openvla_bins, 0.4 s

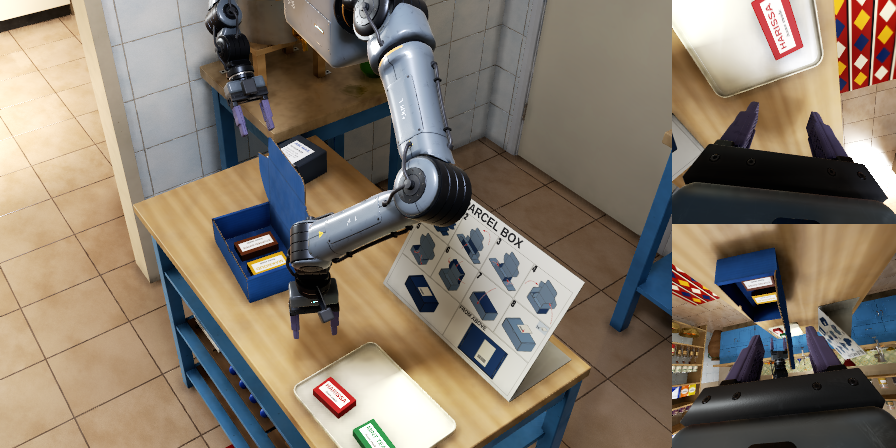R -196 -237 1836, 29 96 -3, 90 -26 35, 60. L -44 217 1542, 1 76 65, -99 9 -9, 68. Base. Camera 1282, 0 -76 -65

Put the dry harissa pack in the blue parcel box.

128 128 128 128 128 128 161 156 174 83 128 60 69 185 128 128 128
